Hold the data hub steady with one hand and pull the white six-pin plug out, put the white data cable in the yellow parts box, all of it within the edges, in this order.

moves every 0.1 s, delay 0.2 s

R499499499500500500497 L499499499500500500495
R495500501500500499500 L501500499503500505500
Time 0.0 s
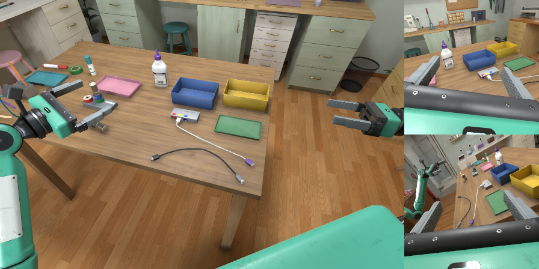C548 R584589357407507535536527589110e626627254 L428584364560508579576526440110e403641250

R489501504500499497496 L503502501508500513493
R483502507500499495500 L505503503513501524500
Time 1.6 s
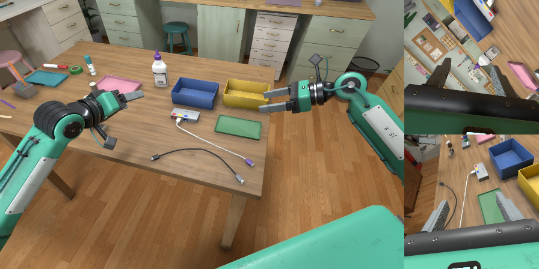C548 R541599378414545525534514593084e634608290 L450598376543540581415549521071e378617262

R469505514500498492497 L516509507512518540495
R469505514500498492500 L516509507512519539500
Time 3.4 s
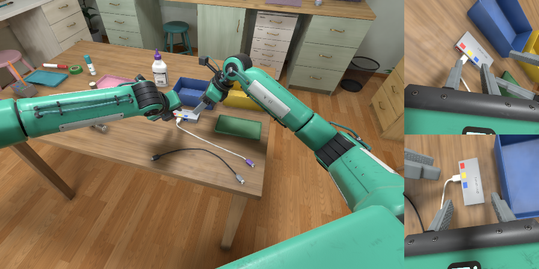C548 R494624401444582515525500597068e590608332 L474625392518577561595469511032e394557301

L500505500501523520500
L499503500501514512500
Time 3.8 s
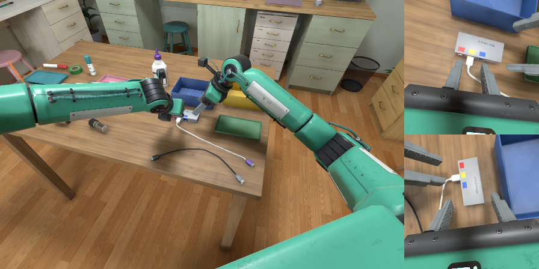C548 R494624401444582515526500597068e590608332 L474628393514582556597500476032e399552304

L499499498500500500500
hold
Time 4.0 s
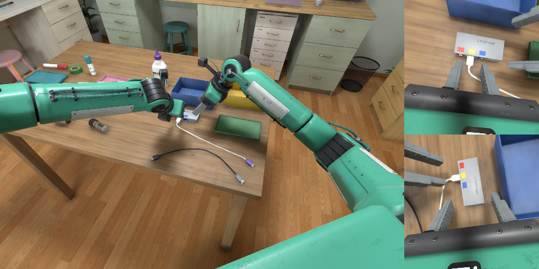C548 R494624401444582515526500597068e590608332 L474628393515582555597500474032e399552304

hold
hold
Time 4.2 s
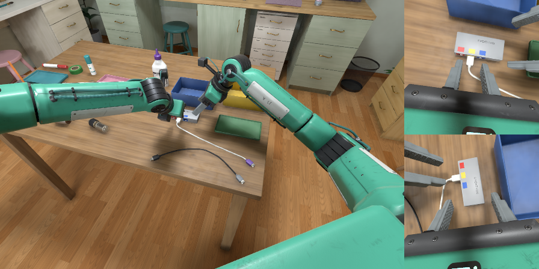C548 R494624401444582515526500597068e590608332 L474628393515582555597500474032e399552304

R499498498 L499497498
hold
R499498498
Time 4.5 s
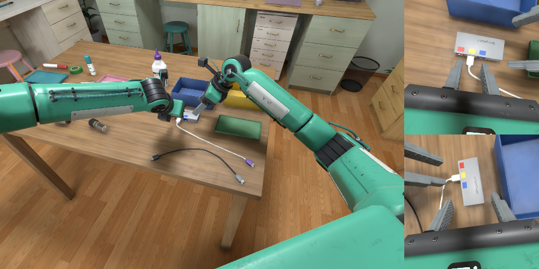C548 R494624401444582515526500597068e590608332 L474628392515582555597500474032e399551304

hold
hold
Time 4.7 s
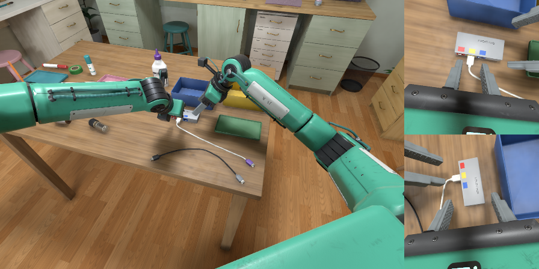C548 R494624401444582515526500597068e590608332 L474628392515582555597500475032e399551304

hold
Re506487506
Re513475510
Re515471510
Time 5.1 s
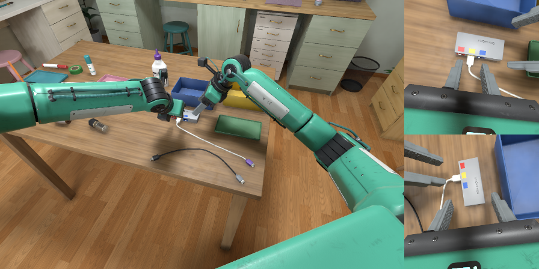C548 R494624401444582515525500597068e591606333 L474628392515582555597500475032e399551304

Re512472510
Re510472509
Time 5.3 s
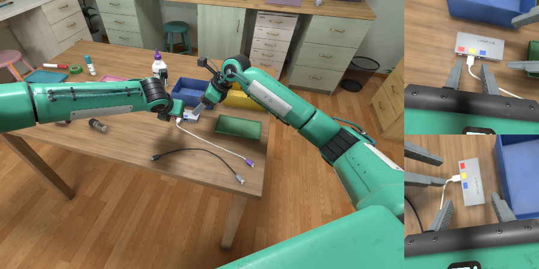C548 R494624401445582515525500597068e595599335 L474628392515582555597500475032e399551304

Re508472509
R500498499e507472508
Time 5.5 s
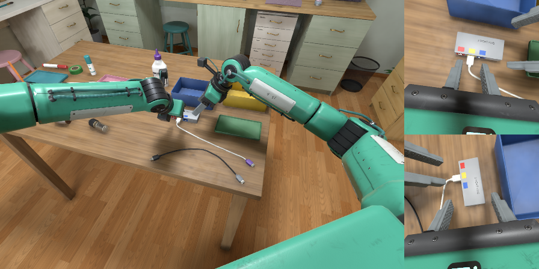C548 R494624401444582515526500597068e598593337 L474628392515582555597500475032e399551304

Re505473508
hold
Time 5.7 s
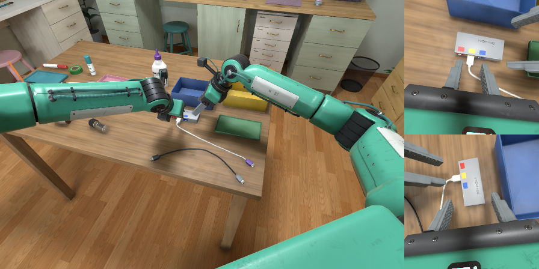C548 R494624401444582515526500597068e600587339 L474628392515582555597500475032e399551304

Re499493503
hold
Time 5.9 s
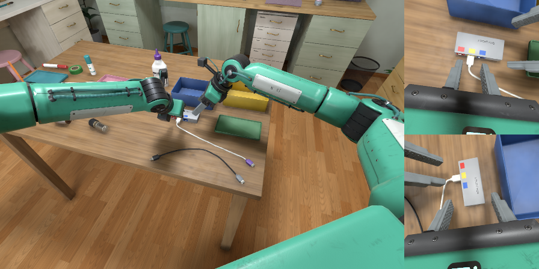C548 R494624401444582515526499597068e601582340 L474628392515582555597500475032e399551304

hold
hold
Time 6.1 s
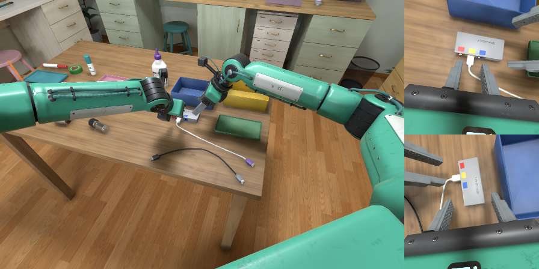C548 R494624401444582515526500597068e601581340 L474627392515582555597500475032e399551304

R497509499 L499506500
R495518500 L499513501e506508503
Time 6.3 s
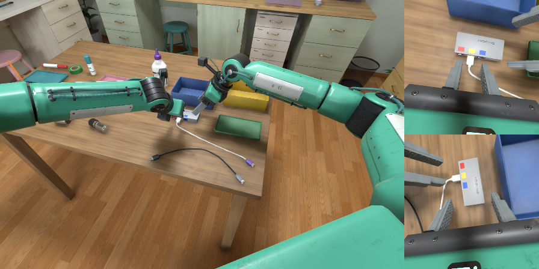C548 R494624401444582515525500597068e601581340 L474627392515582555597500475032e399551304

R493523500 L500517502
R493522500 L500517503
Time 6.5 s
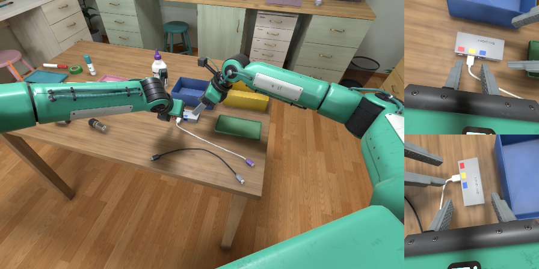C548 R493627401444582515525500597068e600583340 L474629393515582555597500475032e400553305

R494520500500500499500 L500516503
R495516500500500499460 L500512503
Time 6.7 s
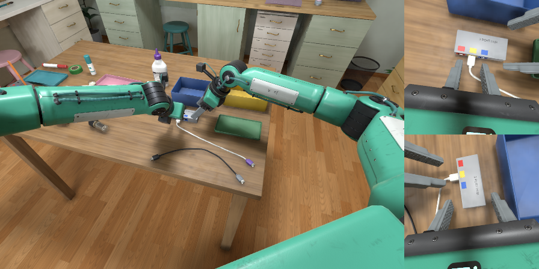C548 R491632401444582515525500597068e598586340 L474633393515582555597500475032e401555305

R497508499500500500460 L501510502
R499502499500500500460 L500508502
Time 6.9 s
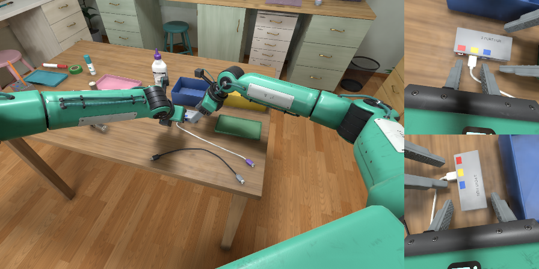C548 R490636402445582514525500597068e596587340 L474637395515582555597500474032e402557305

R500499499500500500460 L500504500
R500499499500500500490
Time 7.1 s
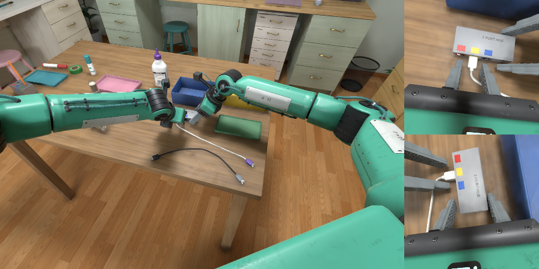C548 R490638402445582514525500597048e596587340 L475639395515582555597500474032e403559306

R499499499501500500490
R499499498501500500490 L499499499500500500468
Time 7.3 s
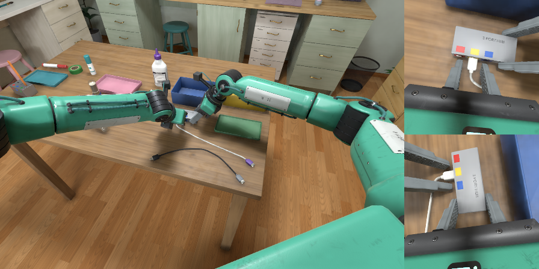C548 R490638402445582514525500597047e596588340 L475640395515582555597500474032e403559306

R500499498500500500500
R500499499
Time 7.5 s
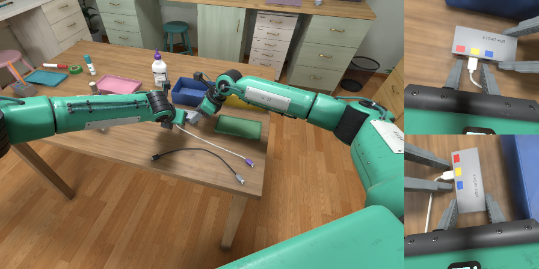C548 R490637402445582515525500597047e596588340 L474640395515582555597500474031e403559306

hold
hold
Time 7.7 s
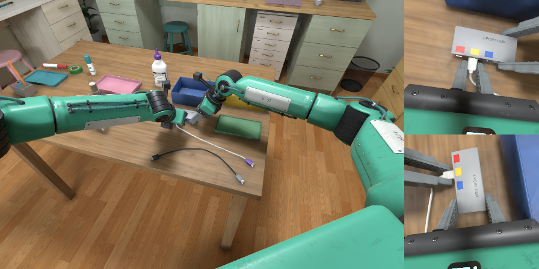C548 R490638402445582515525500597047e596587340 L475640395515582555597500474015e403559306

hold
L499499497
L498499495
L497499491
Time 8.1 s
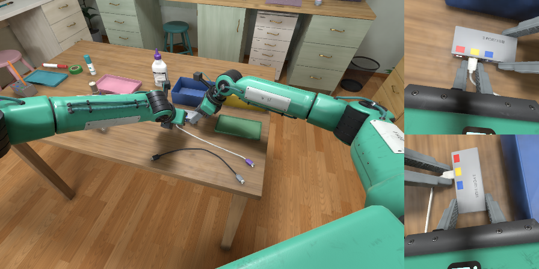C548 R490638402445582514525500597047e596588340 L475640395515582555597500474015e403559306

L496499488
L496499486
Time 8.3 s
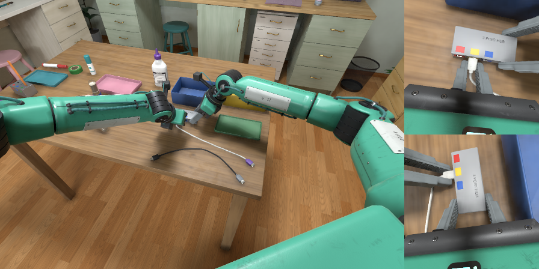C548 R490638401444582514524500597047e596588340 L474640395515582556597500474015e402559305

L496499486
L497499490
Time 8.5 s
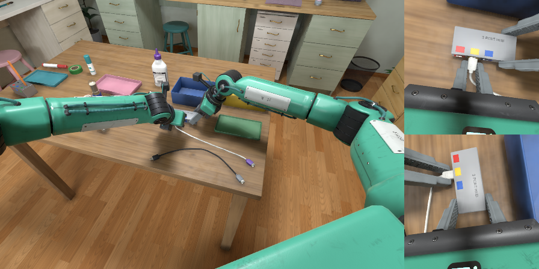C548 R489637401444582512523501597047e596588340 L474640393515582556597500474015e400559305

hold
hold
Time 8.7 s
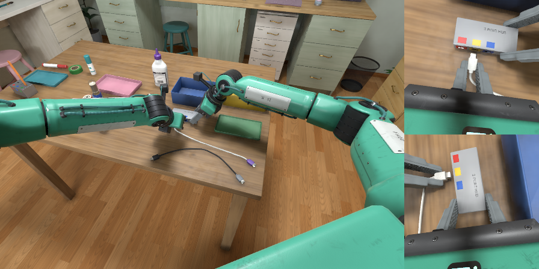C548 R490638402445582514525500597047e596587340 L473640390515582555597500475015e399558304

hold
R499499499500500500521 L500499499500500500517
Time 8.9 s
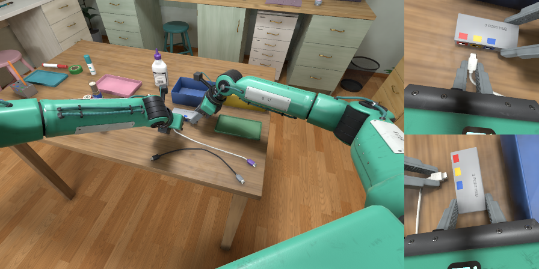C548 R490638402445582514525500597047e596587340 L473640390514582555597500475015e399558304

L500498498
L499489495
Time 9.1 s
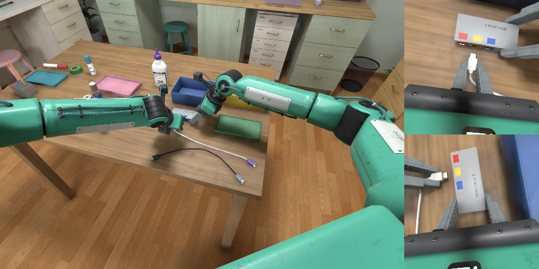C548 R490638402445582514525500597050e596587340 L473640390514582555597500475020e399558304

R500496498501500500493 L495478491
R501484498e499500500 L484472485501497500500e482479491
